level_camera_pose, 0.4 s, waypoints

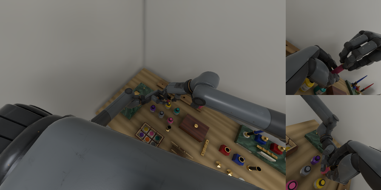R 150 537 288, 2 100 0, -86 2 50, 19, tips 16 29 124, 25 65 125, 6 64 124, -13 40 66. L 144 585 296, 86 1 -50, -50 1 -86, 9, tips 17 -34 123, 25 -59 124, 6 -59 124, -14 -43 56. Base. Head 20 60. Camera 729, 0 87 50, 100 0 0
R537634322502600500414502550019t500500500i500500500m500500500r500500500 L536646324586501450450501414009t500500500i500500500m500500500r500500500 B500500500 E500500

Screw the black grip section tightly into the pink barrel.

R537633322501600500403501474019i500501500 L536646324586501450450501414000t502482494i499511496m500508496 E499500
